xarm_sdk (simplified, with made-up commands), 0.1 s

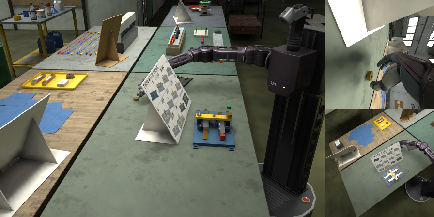R 666 -477 40, 58 -41 -70, 66 74 12, 43, tips 13 12 104, 20 67 105, 5 67 105, -8 34 55, -18 33 50. Base. Camera 1407 856 739, -49 -74 -46, -83 56 -2
arm.set_servo_cartesian([666.4, -476.6, 40.4, 170.3, 44.6, 131.1])
arm.set_gripper_position(453)
arm.move_thumb(12.5, 11.6, 104.1)
arm.move_index(20.0, 67.3, 105.2)
arm.move_middle(4.9, 67.0, 105.3)
arm.move_ring(-8.1, 33.6, 55.1)
arm.move_little(-18.2, 33.1, 50.3)
base.move(0.0, 0.0, 0.0)

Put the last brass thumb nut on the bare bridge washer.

arm.set_servo_cartesian([666.2, -476.3, 38.3, 170.3, 44.6, 131.2])
arm.move_thumb(12.6, 11.4, 104.1)
arm.move_index(20.0, 67.4, 105.2)
arm.move_middle(4.9, 66.9, 104.6)
arm.move_little(-18.0, 33.2, 49.5)
